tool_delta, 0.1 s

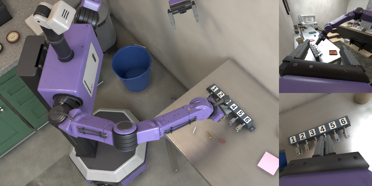R 150 1616 737, 55 78 29, 47 0 -88, 8. L 0 1410 1079, 16 7 -99, -97 18 -14, 94. Camera 2558, -13 88 46, 99 14 0

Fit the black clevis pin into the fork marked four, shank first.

R497500504500500500497
